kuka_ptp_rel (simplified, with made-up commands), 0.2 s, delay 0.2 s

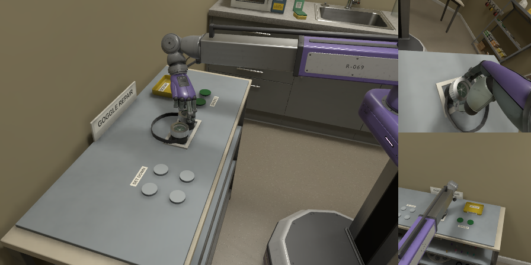R joints 16 86 268 30 -108 -124, 714 -102 905, 0 0 -100, -38 92 0, 52, tips 15 14 122, 23 81 123, 6 82 123, -8 29 65, -17 31 57. Torso joints 663. Base. Camera 686 752 1467, -2 -80 -60, -100 -2 5

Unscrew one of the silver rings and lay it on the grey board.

PTP_REL {A1 -0.03, A2 0.20, A3 -0.2, A4 0.04, A5 -0.17, A6 0.12}
GRIP(37.6)
